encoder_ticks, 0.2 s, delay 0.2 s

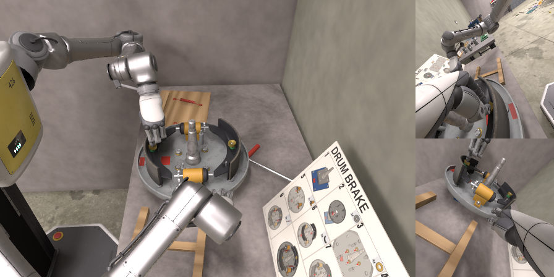R joints 41 45 -30 102 84 -79 -34, 632 -194 79, 0 1 -100, 17 99 1, 39, tips 31 105 101, 29 155 105, 4 166 111, -19 156 105. L joints 52 57 -50 143 72 -67 16, 453 78 161, -1 0 -100, -27 96 0, 0, tips 18 -46 132, 18 -60 133, 7 -47 79, -11 -43 70. Torso joints 670. Base. Camera 584 -663 804, 5 76 -65, 100 -6 0
2520,2564,1712,3209,3002,1146,1661,39,31,105,101,29,155,105,4,166,111,-19,156,105,2640,2701,1480,3670,2867,1286,2234,0,18,-46,132,18,-60,133,7,-47,79,-11,-43,70,670,0,0,2048

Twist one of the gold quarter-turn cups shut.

2523,2562,1708,3204,2999,1144,1663,37,31,105,101,29,155,105,4,163,113,-19,156,106,2638,2701,1464,3652,2895,1310,2156,0,18,-53,130,19,-51,131,6,-47,79,-11,-43,71,670,0,0,2048
